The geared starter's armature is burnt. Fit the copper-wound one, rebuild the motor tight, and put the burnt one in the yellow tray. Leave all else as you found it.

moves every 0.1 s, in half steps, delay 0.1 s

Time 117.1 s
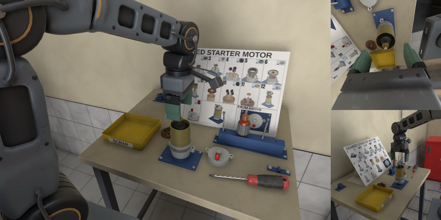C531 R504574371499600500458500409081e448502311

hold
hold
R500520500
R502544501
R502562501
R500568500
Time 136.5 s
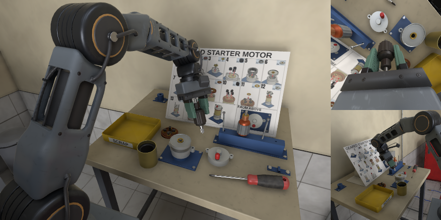C531 R521592386518588456407499462038e468518343

R506556507494508498500
R500540500
R500522500
hold
R500500500
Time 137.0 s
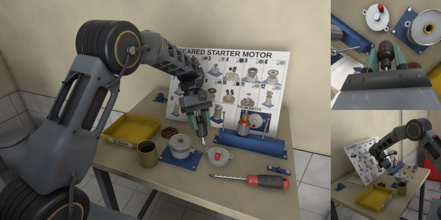C531 R522602387517587453406500466038e471522347

hold
hold
R498506499500500500507
R497514501
R496520509
R493520517
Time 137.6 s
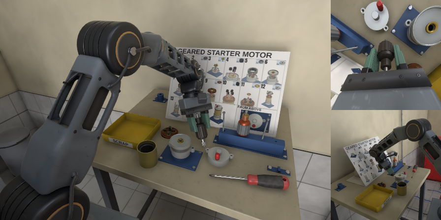C531 R522605388517587453406499466038e471523348

R491522522
R492528523500498500500
R492530523
R491528522
R492524518
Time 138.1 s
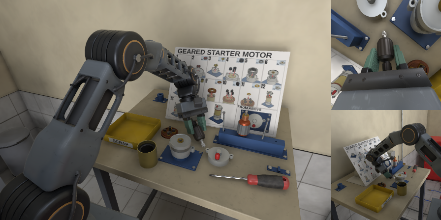C531 R519612394517586453406500465038e472528354

R495518513
R498512506
R499508502
hold
hold
